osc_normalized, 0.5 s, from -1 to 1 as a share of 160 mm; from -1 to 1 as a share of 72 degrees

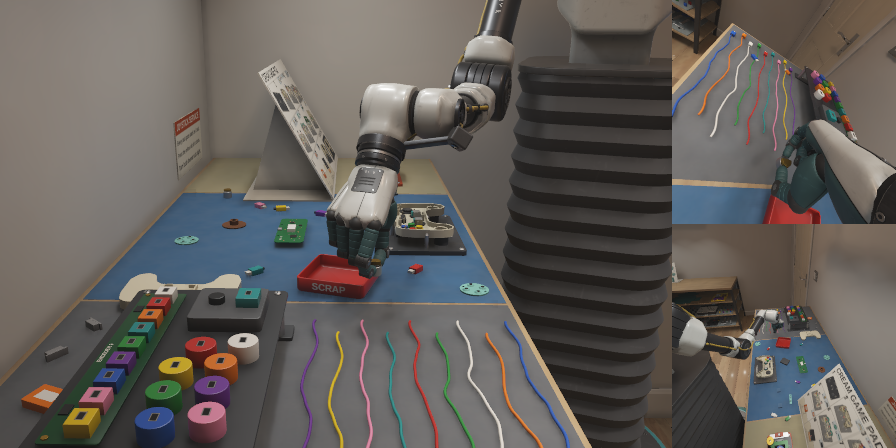R 623 -266 53, 0 0 -100, 100 -2 0, 5, tips 18 32 106, 18 60 108, 6 44 68, -10 41 61, -22 40 55. Base. Camera 1354 -30 372, -89 -35 -31, -36 93 0

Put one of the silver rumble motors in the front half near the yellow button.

[-0.529, 0.060, 0.056, 0.002, 0.002, 0.414, 0.93, 0.000, 0.000, 0.000, 0.000, 0.000, 0.000, 0.000, 0.000, 0.000, 0.000, 0.000, 0.000, 0.000, 0.000, 0.000, 0.000, 0.000, 0.000]
